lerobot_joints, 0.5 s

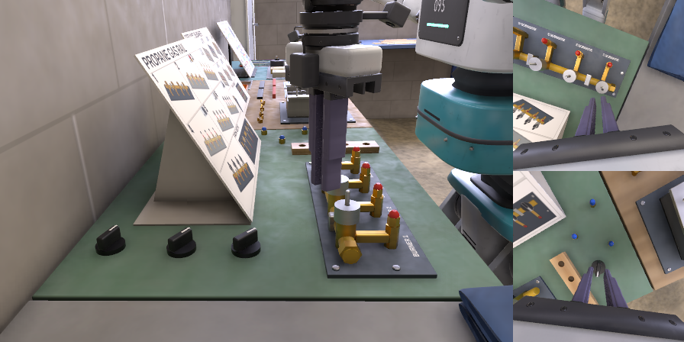R joints 123 59 -121 136 -81 77 108, 313 -228 59, 0 0 -100, -59 -80 0, 26. L joints 104 65 -91 122 101 -97 85, 369 274 111, 0 0 -100, -47 88 0, 13. Torso joints 293. Base. Camera 431 757 316, 5 -93 -37, -100 -4 -3
{"right_j1.pos": 122.7, "right_j2.pos": 59.3, "right_j3.pos": -121.2, "right_j4.pos": 136.4, "right_j5.pos": -80.6, "right_j6.pos": 77.0, "right_j7.pos": 108.0, "right_grip.pos": 20, "left_j1.pos": 103.7, "left_j2.pos": 65.4, "left_j3.pos": -91.1, "left_j4.pos": 122.3, "left_j5.pos": 101.1, "left_j6.pos": -96.5, "left_j7.pos": 85.4, "left_grip.pos": 10, "t1.pos": 293.4, "forward.pos": 0.0, "left.pos": 0.0, "turn_left.pos": 0.0}

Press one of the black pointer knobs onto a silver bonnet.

{"right_j1.pos": 122.6, "right_j2.pos": 59.3, "right_j3.pos": -121.3, "right_j4.pos": 136.5, "right_j5.pos": -80.8, "right_j6.pos": 76.8, "right_j7.pos": 108.1, "right_grip.pos": 20, "left_j1.pos": 98.6, "left_j2.pos": 53.2, "left_j3.pos": -93.1, "left_j4.pos": 99.9, "left_j5.pos": 95.9, "left_j6.pos": -92.9, "left_j7.pos": 89.5, "left_grip.pos": 20, "t1.pos": 294.1, "forward.pos": -0.1, "left.pos": 0.0, "turn_left.pos": 0.0}
